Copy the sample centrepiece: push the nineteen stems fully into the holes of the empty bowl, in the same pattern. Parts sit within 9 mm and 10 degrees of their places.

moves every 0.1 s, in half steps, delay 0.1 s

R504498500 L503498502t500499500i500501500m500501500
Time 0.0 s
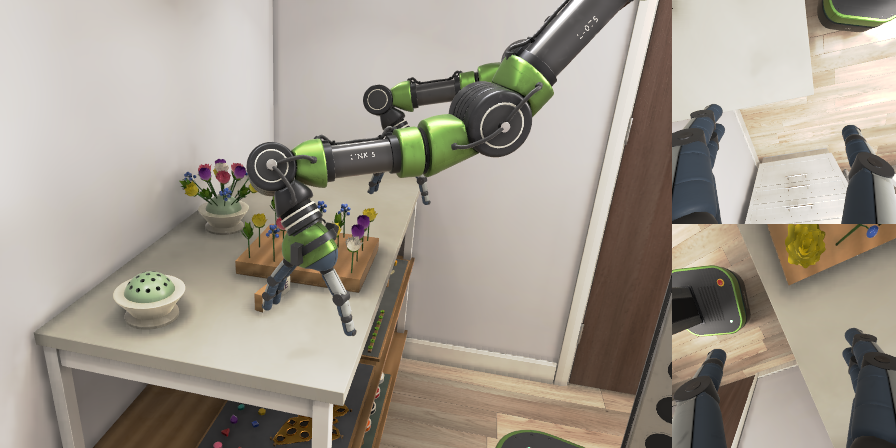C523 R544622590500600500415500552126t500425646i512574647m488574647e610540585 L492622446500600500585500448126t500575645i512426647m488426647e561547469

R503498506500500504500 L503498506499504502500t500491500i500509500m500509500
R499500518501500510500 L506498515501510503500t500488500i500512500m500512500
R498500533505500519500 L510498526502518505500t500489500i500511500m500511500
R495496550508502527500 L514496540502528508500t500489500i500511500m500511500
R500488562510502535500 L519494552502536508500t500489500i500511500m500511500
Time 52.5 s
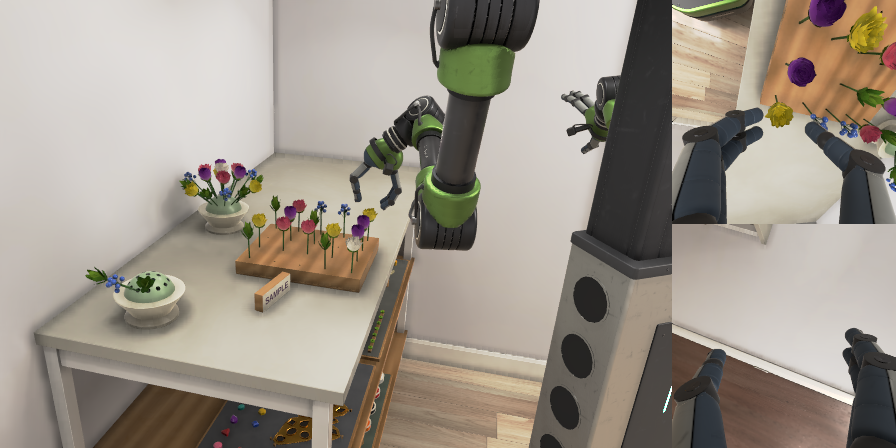C523 R658579613495522597462410518126t500425646i512574647m488574647e655601492 L525621572482598511402482501046t500532646i512469647m488469647e551597484

L495538502
L495526502500500500500
L496514500
hold
L499500497
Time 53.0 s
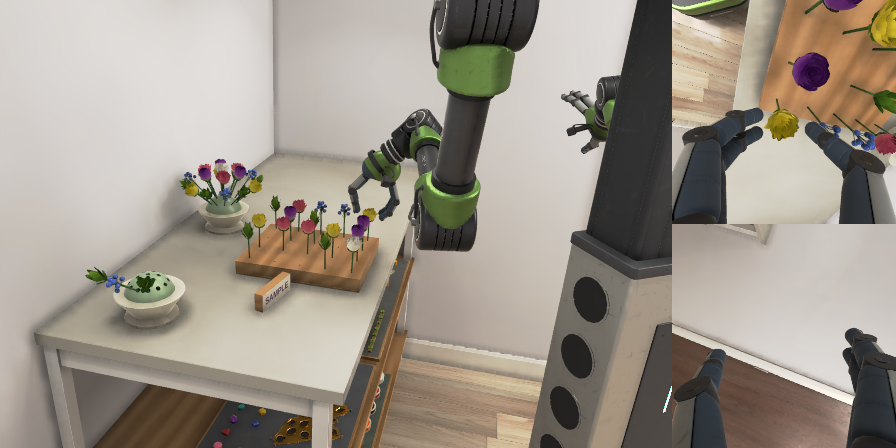C523 R658579613495522597462410518126t500425646i512574647m488574647e655601492 L525628573482598511402482501046t500532646i512469647m488469647e551598483

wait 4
L497498496
hold
hold
hold
Lt500496500i500504500m500505500
Lt500495500i500505500m500506500
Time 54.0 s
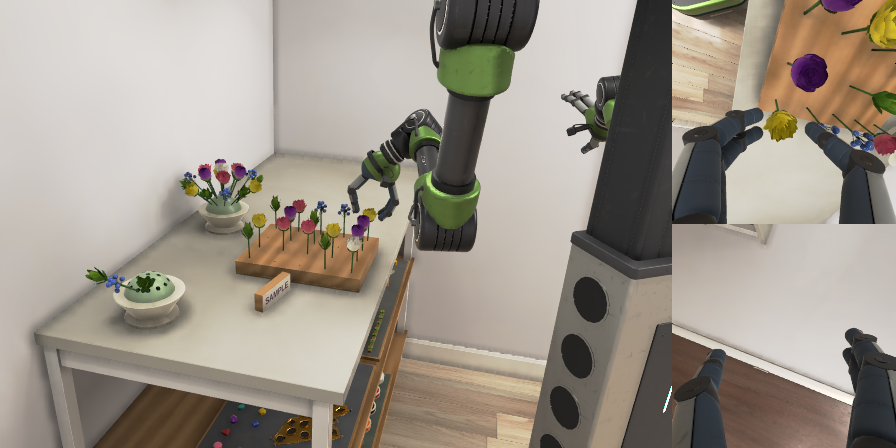C523 R658579613495522597462410518126t500425646i512574647m488574647e655601492 L524628573482598511402482501045t500532646i512470647m488470647e551598483

Lt500495500i500505500
Lt500495500i500505500m500506500
Lt500495500i500505500m500506500
Lt500495500i500505500m500506500
Lt500495500i500505500m500506500
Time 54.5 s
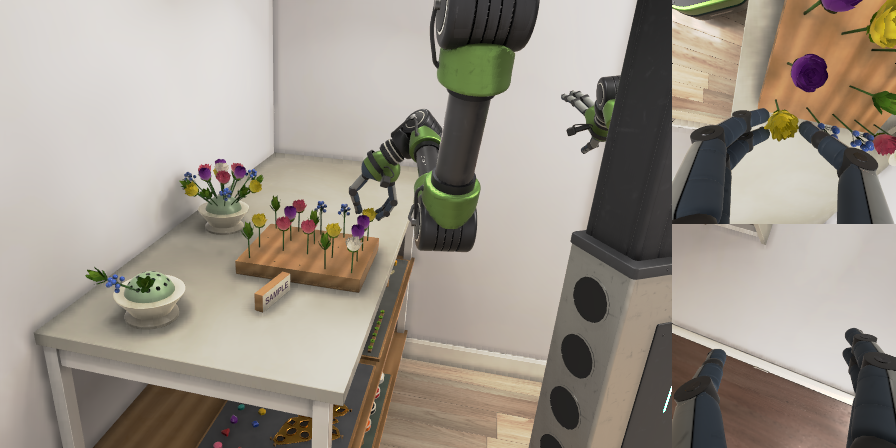C523 R658579613495522597462410518126t500425646i512574647m488574647e655601492 L524628573482598511402482501030t500525646i512477647m488478647e551598483

Lt500499499i500501499m500502499
Lt500495498i500503499m500504498
Lt500492497i500504498m500505497
L500496500m500505498
L501482498
L499464497t500494499
L499446497
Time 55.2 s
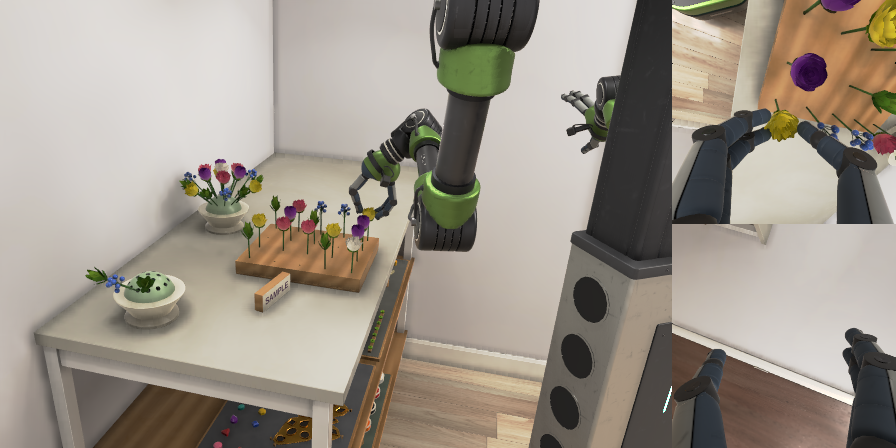C523 R658579613495522597462410518126t500425646i512574647m488574647e655601492 L524627573482598511402482501028t500523645i512478646m488479646e551598483

L499434497
L495422493501498498500
L488416484503496499500
L473418467509490500500
L457424446512482502500
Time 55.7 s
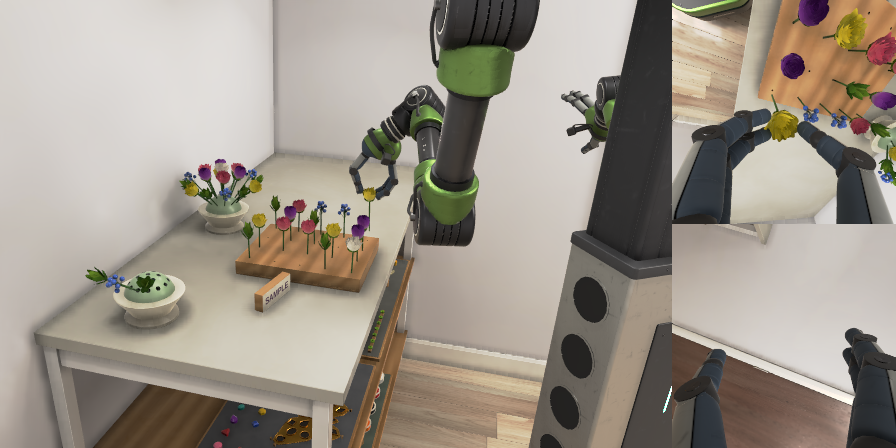C523 R658579614495522597462410518126t500425646i512574647m488574647e655601492 L523611572482598512402482500028t500523645i512478646m488479646e550597487

L437438424517474503500
L424450410521470503500
L418464401523468504500
L415474398523466504500
L413482397523466504500
